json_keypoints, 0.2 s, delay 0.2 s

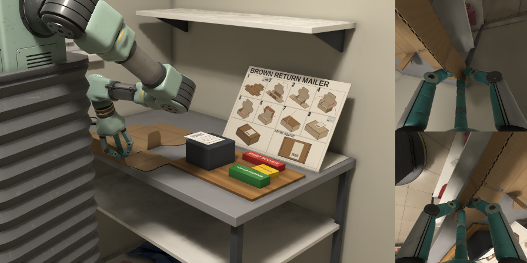R 406 -27 48, 31 -6 -95, 90 -30 31, 13, tips 0 -11 147, 14 8 146, -14 8 146. L 467 277 48, 49 13 -86, -87 7 -48, 13, tips 0 16 146, 13 -7 147, -12 -7 147. Base. Camera -701 -956 592, 82 48 -31, 51 -86 1
{"right": {"points": [368.4, -19.8, 161.8, 390.7, -22.5, 42.8, 420.6, -32.3, 53.2], "thumb": [0.0, -11.1, 146.8], "index": [14.1, 8.5, 146.4], "middle": [-13.8, 8.2, 146.4]}, "left": {"points": [408.4, 261.2, 151.8, 452.6, 278.3, 40.3, 481.7, 276.1, 56.4], "thumb": [0.0, 15.8, 146.2], "index": [12.7, -7.3, 146.7], "middle": [-11.7, -7.2, 147.0]}, "base": [0.0, 0.0, 0.000]}

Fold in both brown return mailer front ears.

{"right": {"points": [367.6, -20.2, 160.2, 395.8, -24.8, 43.2, 413.9, -30.7, 49.5], "thumb": [0.0, -9.8, 146.3], "index": [10.2, 5.5, 146.6], "middle": [-8.5, 5.2, 146.6]}, "left": {"points": [407.6, 260.9, 149.8, 457.6, 277.5, 41.5, 475.1, 276.1, 51.2], "thumb": [0.0, 9.1, 146.7], "index": [5.2, -2.9, 146.9], "middle": [-4.2, -2.6, 147.2]}}
